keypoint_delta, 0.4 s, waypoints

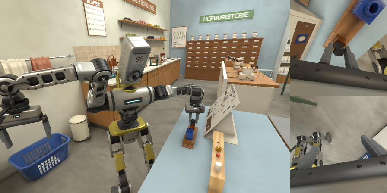R -433 310 415, 0 100 0, -92 0 -38, 110. L 301 476 782, 0 100 0, -99 0 10, 29. Base. Camera 563, -1 35 94, 100 3 0

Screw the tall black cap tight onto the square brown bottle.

L500499500512500463488500537 B500500500
